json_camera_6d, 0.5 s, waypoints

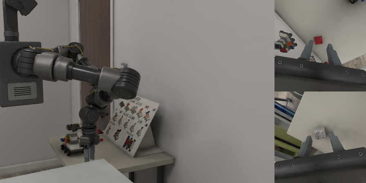R -218 310 1348, -1 99 16, 25 -15 96, 48. L -225 208 1704, -2 99 15, -94 -7 35, 39. Base. Camera 571, 1 -99 -16
{"right": {"position": [-0.218, 0.310, 1.348], "rotation": [-0.968, -0.052, 0.247, 0.252, -0.152, 0.956], "gripper": 0.048}, "left": {"position": [-0.225, 0.208, 1.704], "rotation": [-0.352, 0.134, -0.926, -0.936, -0.074, 0.345], "gripper": 0.039}, "base": [0.000, 0.000, 0.000]}

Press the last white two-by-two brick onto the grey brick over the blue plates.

{"right": {"position": [-0.218, 0.311, 1.347], "rotation": [-0.969, -0.052, 0.243, 0.248, -0.151, 0.957], "gripper": 0.048}, "left": {"position": [-0.217, 0.219, 1.722], "rotation": [-0.309, 0.149, -0.939, -0.951, -0.063, 0.303], "gripper": 0.039}, "base": [0.000, 0.000, 0.000]}
